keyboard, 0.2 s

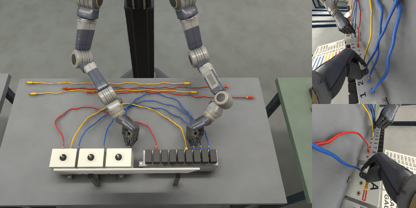R -118 1147 414, -11 64 -76, 98 -4 -18, 0, tips 15 37 125, 17 58 126, 6 44 71, -10 41 63, -21 39 56. L 175 1146 414, -5 63 -78, 100 4 -3, 0, tips 15 -36 124, 16 -58 126, 6 -44 70, -10 -41 62, -21 -39 56. Base. Camera 1202, 0 88 47, 100 0 0

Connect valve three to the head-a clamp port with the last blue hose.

R> z8 thumb 0 -2 0 index -1 1 0 ring 0 0 1 little 0 0 2 L> z8 thumb 0 2 0 index 0 -1 -1 middle 0 0 2 little 0 -1 1
